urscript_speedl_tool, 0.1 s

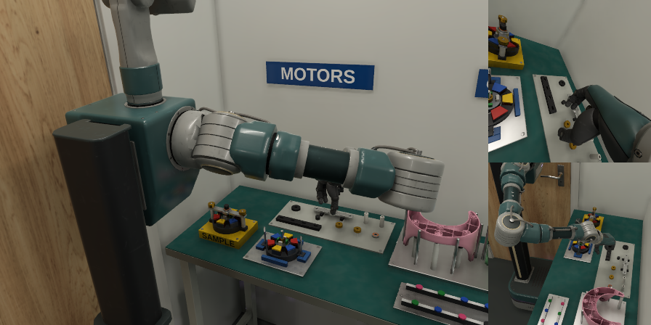R 211 621 1052, -3 100 7, -28 -7 96, 46, tips 15 17 125, 24 76 126, 6 79 126, -10 40 66, -22 40 59. Base. Camera 737, -3 41 91, 100 7 0

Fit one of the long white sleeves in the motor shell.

speedl(in_tool([-0.230, 0.029, 0.028, 0.03, -0.01, -0.11]), a=5)
rq_move(176)
set_thumb([0.003, 0.030, 0.000])
set_index([0.000, 0.029, 0.000])
set_middle([0.000, -0.037, 0.000])
set_ring([0.000, 0.000, 0.000])
set_little([0.000, 0.000, 0.000])
set_base([0.000, 0.000, 0.00])
